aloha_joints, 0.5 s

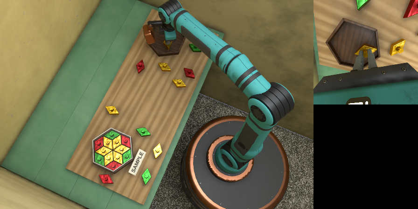R joints 25 1 103 0 76 -61, 604 -256 79, 0 0 -100, -58 82 0, 13. Camera 300 489 1403, 14 -31 -94, -89 -46 2
[0.441, 0.016, 1.799, 0.000, 1.321, -1.058, 0.11]

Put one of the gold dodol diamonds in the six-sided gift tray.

[0.439, 0.019, 1.818, 0.000, 1.299, -1.056, 0.09]
